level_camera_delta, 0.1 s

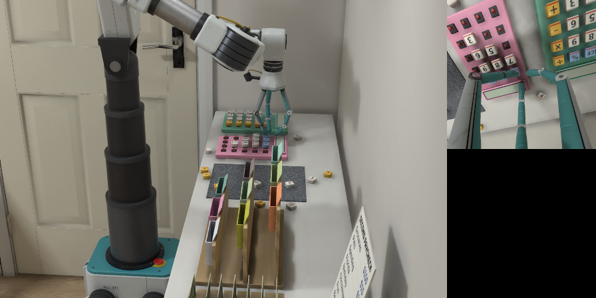R 147 810 1929, -1 100 -1, 79 2 61, 28, tips 0 -20 197, 17 10 200, -18 11 200. Base. Camera 853, 0 41 91, 100 0 0

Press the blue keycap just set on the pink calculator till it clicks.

R500520500501500499499t500500505i500500500m500500500 B500500500
